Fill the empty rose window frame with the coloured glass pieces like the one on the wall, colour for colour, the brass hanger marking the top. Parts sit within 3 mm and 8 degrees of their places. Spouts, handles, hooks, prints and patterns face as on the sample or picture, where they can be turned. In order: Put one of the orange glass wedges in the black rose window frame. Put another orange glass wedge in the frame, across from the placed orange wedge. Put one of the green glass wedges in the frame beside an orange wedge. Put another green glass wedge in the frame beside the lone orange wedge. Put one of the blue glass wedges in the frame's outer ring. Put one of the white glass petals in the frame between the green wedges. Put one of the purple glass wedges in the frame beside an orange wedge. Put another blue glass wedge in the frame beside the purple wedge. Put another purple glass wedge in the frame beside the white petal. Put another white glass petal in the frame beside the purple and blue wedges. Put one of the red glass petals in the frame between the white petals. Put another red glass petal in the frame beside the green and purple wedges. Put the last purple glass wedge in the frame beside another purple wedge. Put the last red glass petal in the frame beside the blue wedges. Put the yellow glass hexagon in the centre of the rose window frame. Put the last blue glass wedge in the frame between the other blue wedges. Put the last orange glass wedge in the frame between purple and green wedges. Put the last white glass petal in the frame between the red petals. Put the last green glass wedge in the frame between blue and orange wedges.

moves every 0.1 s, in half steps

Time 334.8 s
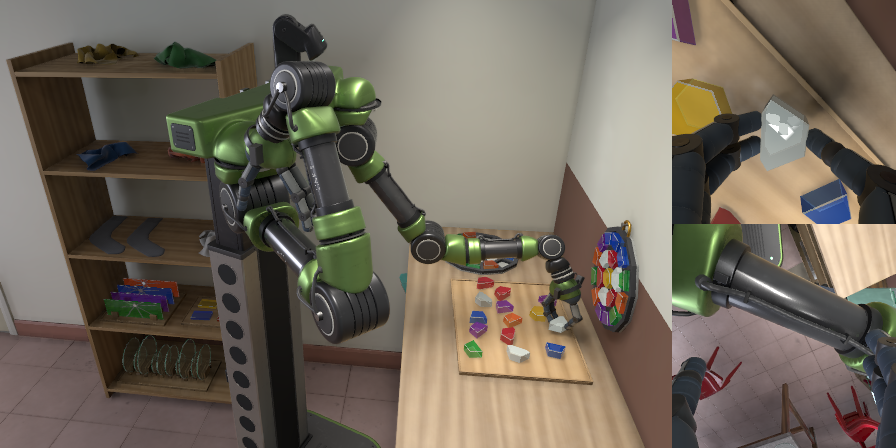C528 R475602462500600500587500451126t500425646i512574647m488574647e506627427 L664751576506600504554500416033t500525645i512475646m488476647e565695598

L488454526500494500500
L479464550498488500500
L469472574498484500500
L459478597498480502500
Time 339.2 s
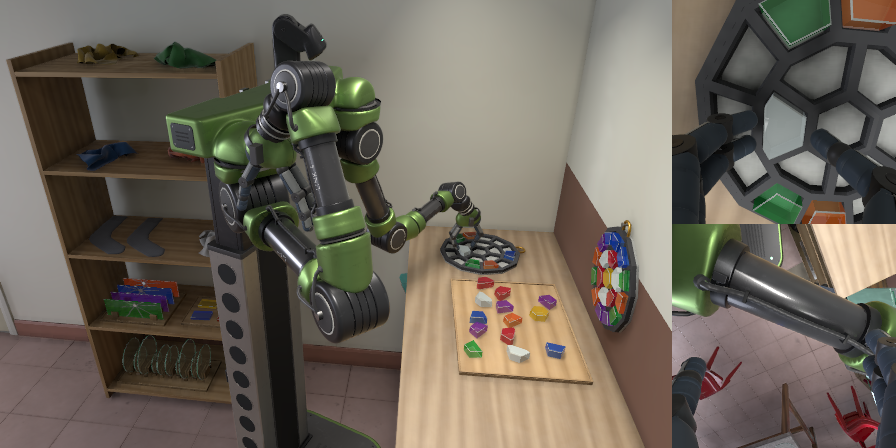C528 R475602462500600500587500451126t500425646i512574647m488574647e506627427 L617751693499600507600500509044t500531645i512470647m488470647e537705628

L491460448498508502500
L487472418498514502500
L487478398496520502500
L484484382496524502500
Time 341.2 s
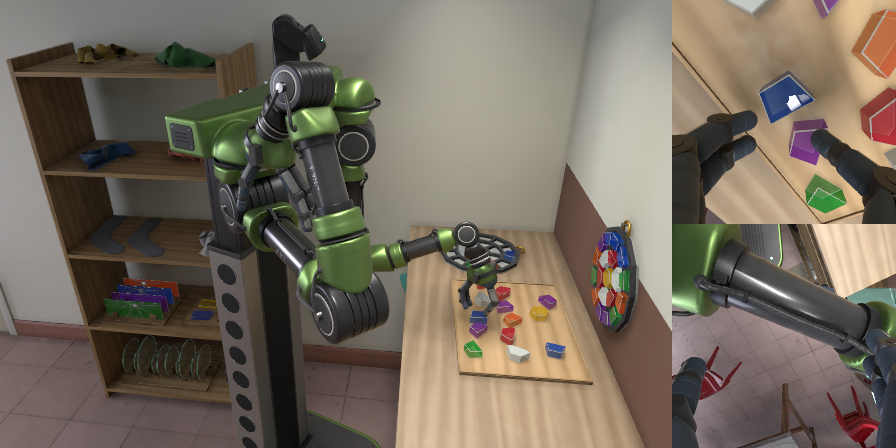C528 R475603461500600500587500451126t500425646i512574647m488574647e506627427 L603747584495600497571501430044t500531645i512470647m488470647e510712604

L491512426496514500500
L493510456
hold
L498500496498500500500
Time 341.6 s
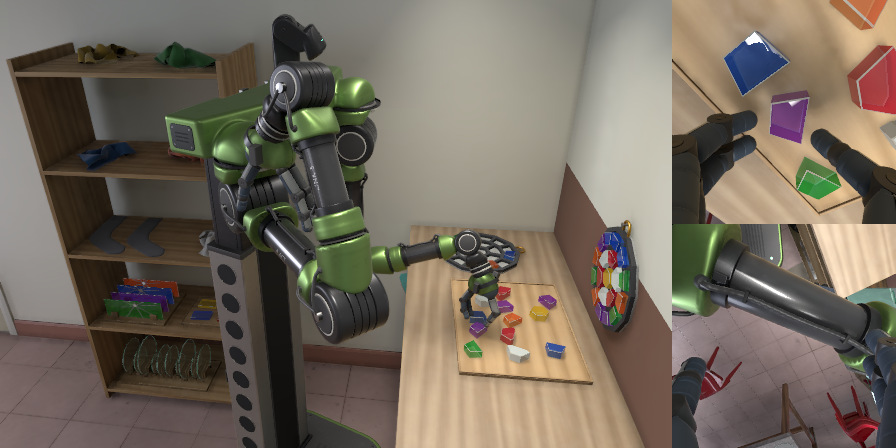C528 R475603461500600500587500451126t500425646i512574647m488574647e506627427 L602748576495600496568500426044t500531645i512470647m488470647e510712604

hold
L500498502
hold
hold
L500500502
hold
L500500502
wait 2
L502516502
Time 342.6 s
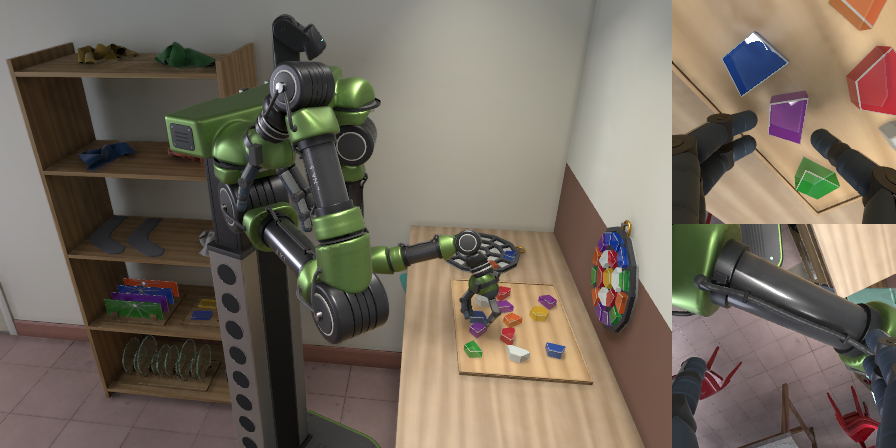C528 R475603462500600500587500451126t500425646i512574647m488574647e506627427 L603748576495600495568500426044t500531645i512470647m488470647e510712604

L502530502
L502536502
L500530502t500496500i500505500m500505499
L500518502t500495500m500506499
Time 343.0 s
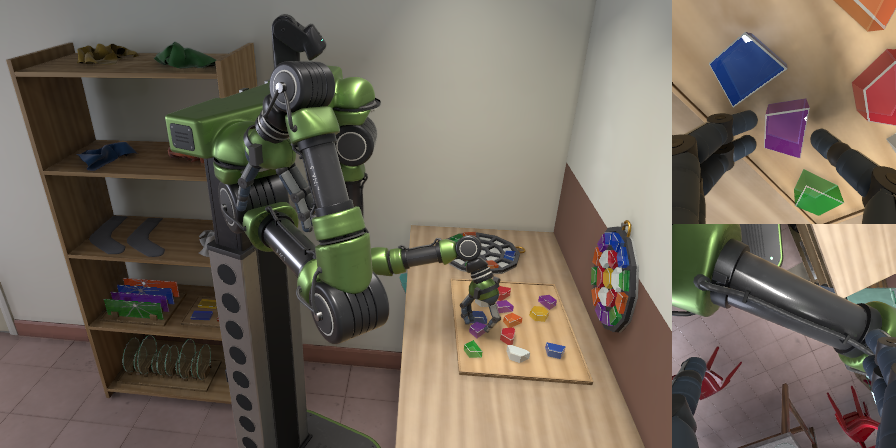C528 R475603462500600500587500451126t500425646i512574647m488574647e506627427 L603754576495600495568500426042t500530645i512471647m488470647e510712604

L498510502t500495500i500505500m500506500
L498504502t500495500i500505500m500505500
Lt500495500i500505500m500505500
Lt500501500i500505500m500501500
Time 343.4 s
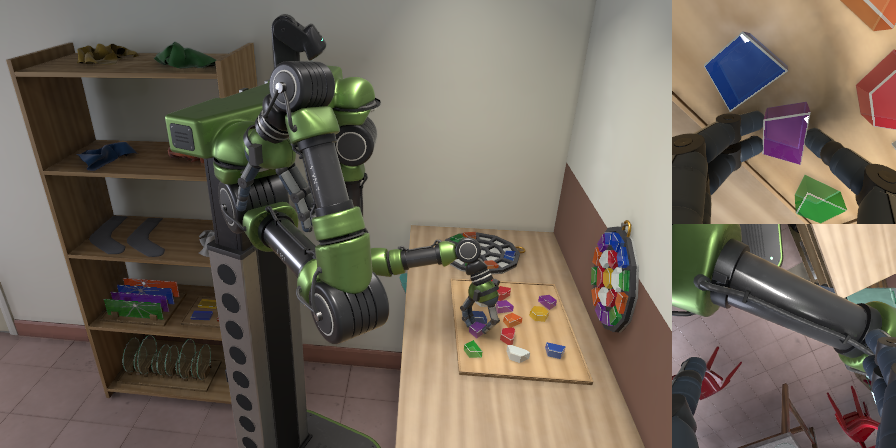C528 R475603462500600500587500451126t500425646i512574647m488574647e506627427 L603755576495600495568500426032t500526646i512477647m488476647e510712604

Lt500497499i500503499m500503499
Lt500493497i500505498m500505498
Lt500489497i500506498m500507498
L500490502
L498476502i500507498
L500458502m500507498
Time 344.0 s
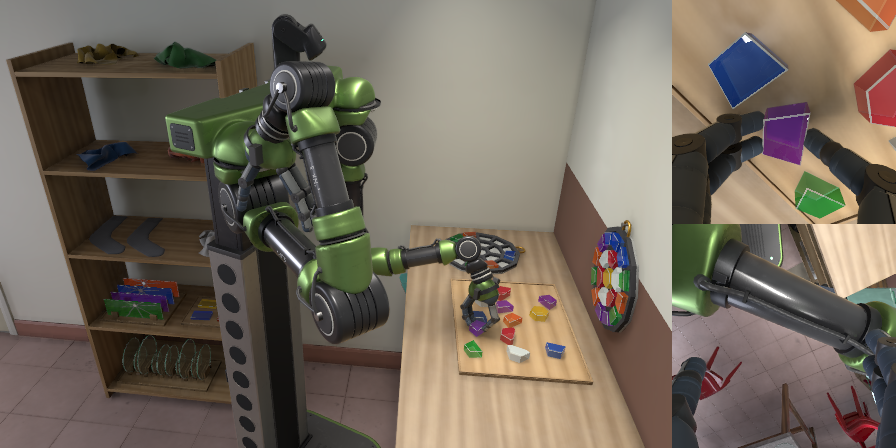C528 R475603462500600500587500451126t500425646i512574647m488574647e506627427 L603753576495600495568500426030t500524645i512477647m488477646e510712604

L500448504500502500500
L512450514500514498500
L526458528502526496500
L545470545502538494500
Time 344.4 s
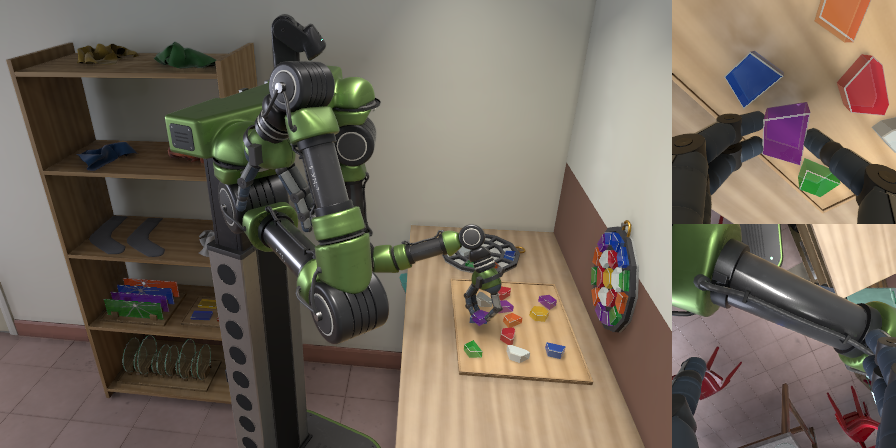C528 R475603461500600500587500451126t500425646i512574647m488574647e506627427 L606745579496600497560500420030t500524645i512477647m488477646e514712603

L557480559502544492500
L569488575504546492500
L577492585504546492500
L583494593504546494500
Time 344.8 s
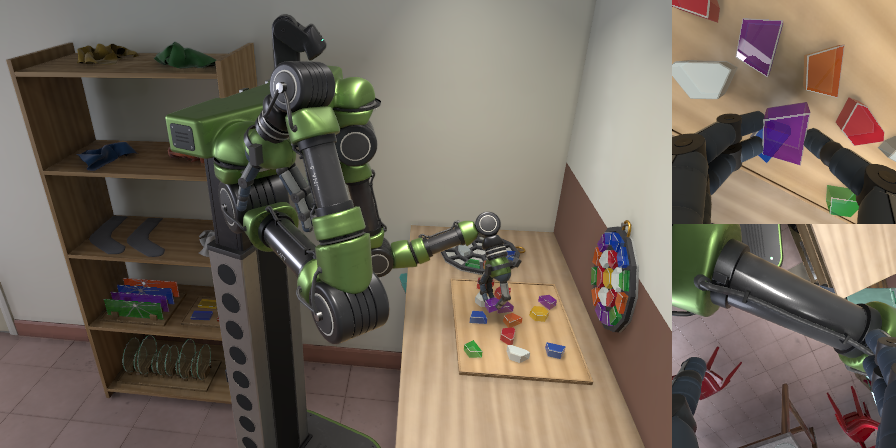C528 R475603462500600500587500451126t500425646i512574647m488574647e506627427 L619743592500600499535499406030t500524645i512477647m488477646e527711604

L585496597504546494500
L585498601506546492500
L583500603506546492500
L581502605506546492500
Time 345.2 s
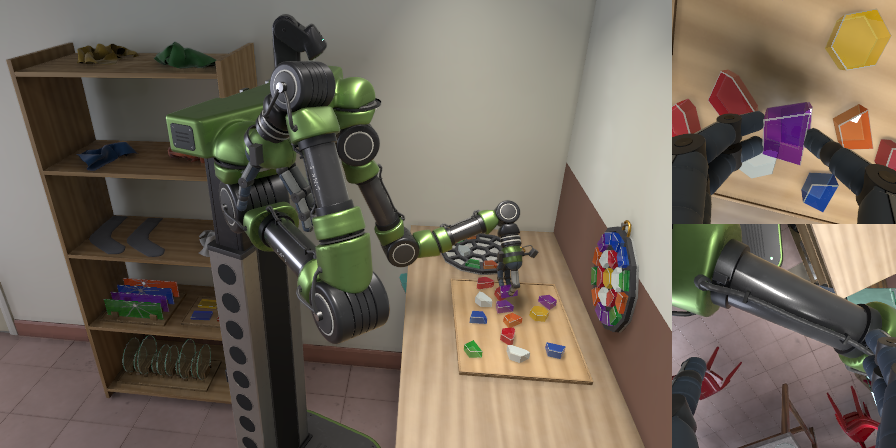C528 R475603462500600500587500451126t500425646i512574647m488574647e506627427 L635743610504600501507501400030t500524645i512477647m488477646e545705610

L575502601504542492500
L551500571504530494500
hold
hold
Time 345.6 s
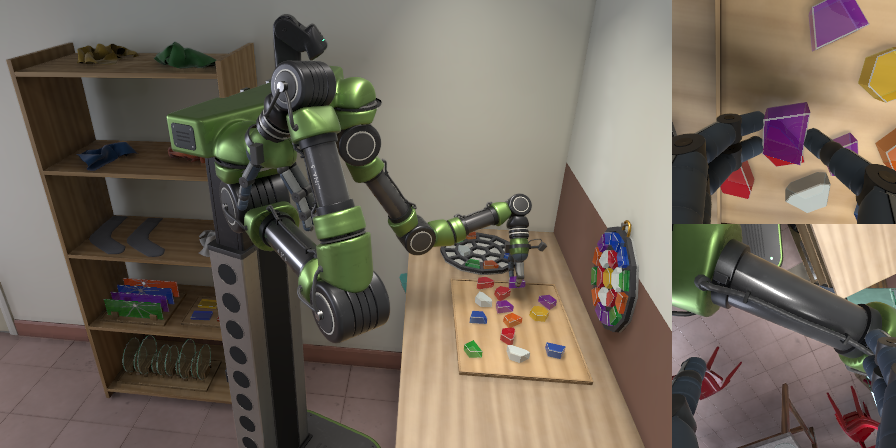C528 R475602462500600500587500451126t500425646i512574647m488574647e506627427 L643744621507600502490503401030t500524645i512477647m488477646e558699616

L498496500
hold
L502498506500502498500
L525500540502516496500
